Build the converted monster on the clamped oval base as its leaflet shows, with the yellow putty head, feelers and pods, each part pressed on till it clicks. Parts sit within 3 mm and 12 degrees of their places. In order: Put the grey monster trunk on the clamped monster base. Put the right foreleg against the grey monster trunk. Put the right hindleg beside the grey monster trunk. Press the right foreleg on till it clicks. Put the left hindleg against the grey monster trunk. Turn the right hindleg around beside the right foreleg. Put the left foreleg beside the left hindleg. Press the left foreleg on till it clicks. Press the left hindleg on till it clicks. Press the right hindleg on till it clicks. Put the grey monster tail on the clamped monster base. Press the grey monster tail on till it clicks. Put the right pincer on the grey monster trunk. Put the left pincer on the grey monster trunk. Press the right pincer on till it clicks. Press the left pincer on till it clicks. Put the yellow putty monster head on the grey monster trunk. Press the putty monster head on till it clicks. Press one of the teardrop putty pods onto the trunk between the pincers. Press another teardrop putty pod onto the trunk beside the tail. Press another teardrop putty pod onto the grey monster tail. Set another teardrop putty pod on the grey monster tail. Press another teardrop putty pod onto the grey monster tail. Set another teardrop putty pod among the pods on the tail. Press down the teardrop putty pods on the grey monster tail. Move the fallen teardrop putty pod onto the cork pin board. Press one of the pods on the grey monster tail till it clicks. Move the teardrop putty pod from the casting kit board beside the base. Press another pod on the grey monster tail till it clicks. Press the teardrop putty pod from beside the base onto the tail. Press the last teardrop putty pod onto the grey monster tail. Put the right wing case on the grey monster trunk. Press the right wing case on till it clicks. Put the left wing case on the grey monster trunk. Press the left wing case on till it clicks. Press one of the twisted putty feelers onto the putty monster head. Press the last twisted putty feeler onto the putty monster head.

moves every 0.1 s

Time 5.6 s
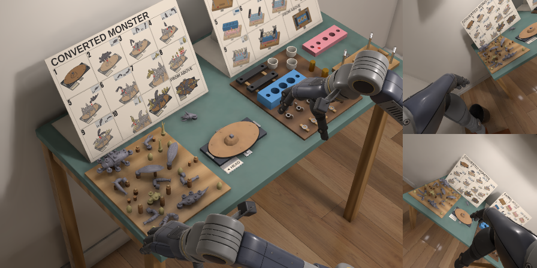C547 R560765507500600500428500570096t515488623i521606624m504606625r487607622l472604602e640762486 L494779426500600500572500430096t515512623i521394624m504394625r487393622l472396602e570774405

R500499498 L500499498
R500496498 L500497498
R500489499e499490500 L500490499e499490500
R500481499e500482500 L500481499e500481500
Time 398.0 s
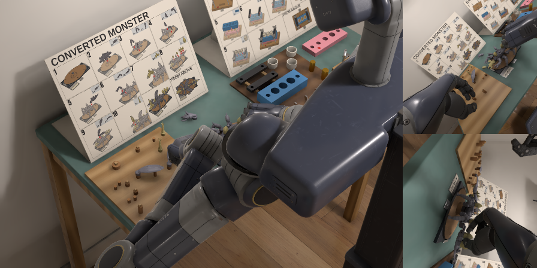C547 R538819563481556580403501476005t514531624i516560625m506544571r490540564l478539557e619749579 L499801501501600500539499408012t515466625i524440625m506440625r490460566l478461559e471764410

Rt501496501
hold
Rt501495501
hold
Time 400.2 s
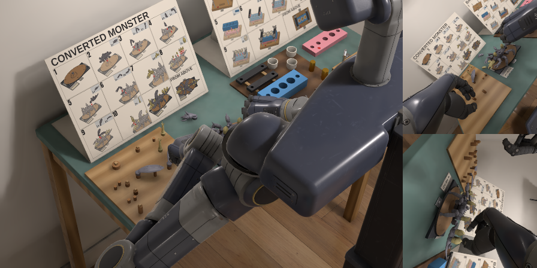C547 R539813563481556580403501477007t515531624i515563626m506544574r490540566l479539559e636759569 L500801501501600500539499408012t515466625i524440625m506440625r490460566l478461559e471764409

Re525526468
R500500500500500500500e522526466
Re518525464
Re515523463
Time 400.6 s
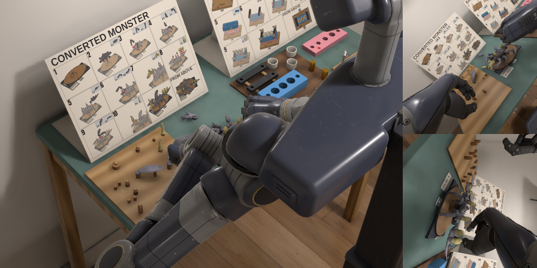C547 R539813563481556580403501477007t515531624i515563626m506544574r490540566l479539559e646770554 L499801501501600500539499408012t515466625i524440625m506440625r490460566l478461559e471764410

Re512521462
Re509520462
Re506518463
R501495499500499499500
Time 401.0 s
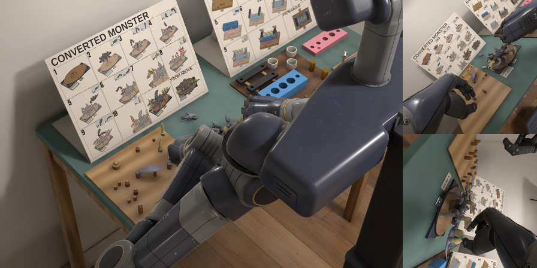C547 R539813563481556580403501477007t515531624i515563626m506544574r490540566l479539559e650779537 L499801501501600500539499408012t515466625i524440625m506440625r490460566l478461559e471764410

R501487500498498497500
R501488501495496493500e493485534
R501493501492492487500e488478544
R500497501490488483500e485471549
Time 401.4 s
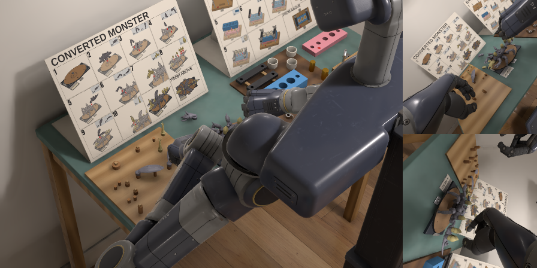C547 R539810563482562577404508472007t515531624i515563626m506544574r490540566l479539559e648773549 L499801501501600500539499408012t515466625i524440625m506440625r490460566l478461559e471764410

R500498501488486482500
R500498501487484482500
R500498501487483482500e476442548
R500498502486482483500e476451534
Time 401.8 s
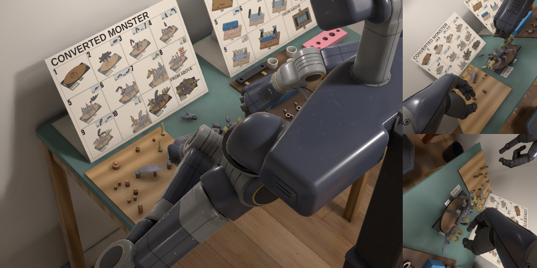C547 R539810564487580559421528445007t515531624i515563626m506544574r490540566l479539559e638752571 L499801501501600500539499408012t515466625i524440625m506440625r490460566l478461559e471764409

R500498502485481484500e478467522
R500498502484480485500e478481515
R501498502484479486500
R501498502483478488500
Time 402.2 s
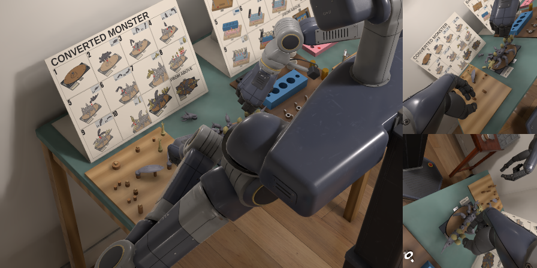C547 R539809565492593537449528419007t515531624i515563626m506544574r490540566l479539559e628742578 L499801501501600500539499408012t515466625i524440625m506440625r490460566l478461559e471764409

R500499502483478489500
R500499501484478491500
R500499501486480493500
R500500501488484495500
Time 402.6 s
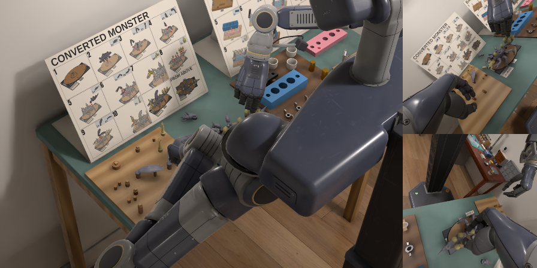C547 R539809565498599512481511402007t515531624i515563626m506544574r490540566l479539559e616744581 L499801501501600500539499408012t515466625i524440625m506440625r490460566l478461559e471764409

R500503500491489497500
R501505500495493498500
hold
hold
